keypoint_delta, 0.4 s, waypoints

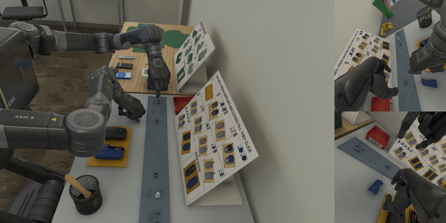R -107 644 699, -6 100 2, 100 6 -5, 19, tips 16 23 106, 17 70 107, 6 44 74, -10 40 66, -22 39 60. L -12 526 738, 0 100 0, -39 0 92, 32, tips 15 -14 124, 15 -79 125, 6 -43 74, -9 -40 66, -21 -39 59. Base. Camera 1493, 5 65 76, 100 -7 0

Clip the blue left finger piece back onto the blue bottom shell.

R487516521494498512499500490t500500500i500500500m500500500r500500500l501500500 L500500500502500496498500504t500500500i500500501m500500500r500500500l500500500 B500500500
